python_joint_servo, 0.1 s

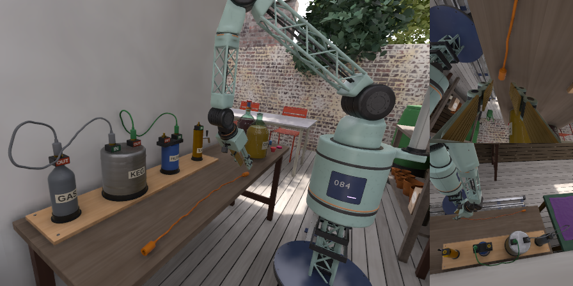R joints 61 52 127 -48 39 0, 108 -465 802, -62 14 -77, -22 -98 0, 46. Torso joints 145. Base. Camera 1117 -68 1208, -83 -48 -27, -52 85 7
arm.servo_j([1.061, 0.914, 2.225, -0.832, 0.688, -0.008])
arm.gripper.move(0.046)
torso.move(0.145)
base.move(0.000, 0.000, 0.000)

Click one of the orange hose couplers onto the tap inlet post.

arm.servo_j([1.063, 0.920, 2.225, -0.840, 0.683, 0.000])
